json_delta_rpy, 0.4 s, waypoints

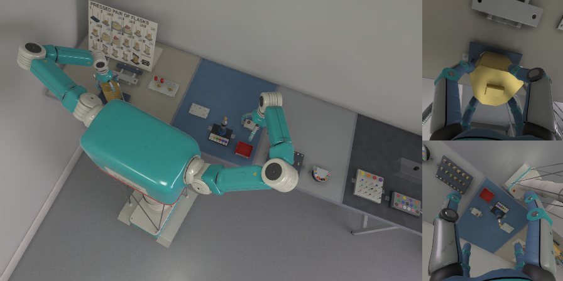R 338 -363 1281, 0 0 -100, 0 100 0, 126, tips 0 -73 123, 72 0 123, 0 72 123, -72 0 123. L 306 455 992, -1 0 -100, 92 -40 0, 75, tips 0 43 123, 46 0 123, 0 -46 123, -49 0 123. Base. Camera -293 -350 2419, 38 10 -92, 47 -88 10

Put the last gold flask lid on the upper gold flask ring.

{"right": {"position": {"x": -0.4, "y": -0.2, "z": 0.1}, "index": {"index_x": -0.1, "index_y": 0.0, "index_z": 0.0}, "ring": {"ring_x": 0.1, "ring_y": 0.0, "ring_z": 0.0}}, "left": {"position": {"x": -0.5, "y": -0.6, "z": 0.2}, "rotation": {"roll": -0.1, "pitch": 0.1, "yaw": 0.0}, "grip": 0.61, "thumb": {"thumb_x": 0.0, "thumb_y": 2.4, "thumb_z": 0.3}, "index": {"index_x": 1.5, "index_y": 0.0, "index_z": 0.0}, "middle": {"middle_x": 0.0, "middle_y": -1.2, "middle_z": 0.0}, "ring": {"ring_x": -2.2, "ring_y": 0.0, "ring_z": 0.1}}}
